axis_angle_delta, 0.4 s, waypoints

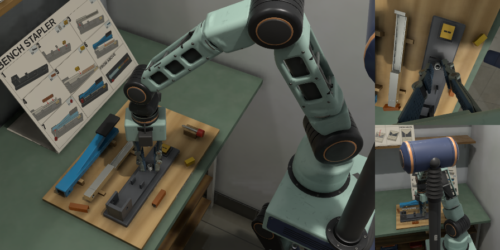R 427 149 907, 0 0 -100, -85 -52 0, 23. Camera -35 766 1909, 33 -58 -74, -87 -49 0

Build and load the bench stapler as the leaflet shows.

position: 2.5 2.3 3.1; rotation: 0.01 -0.01 -1.00 9.6; gripper: 3.4
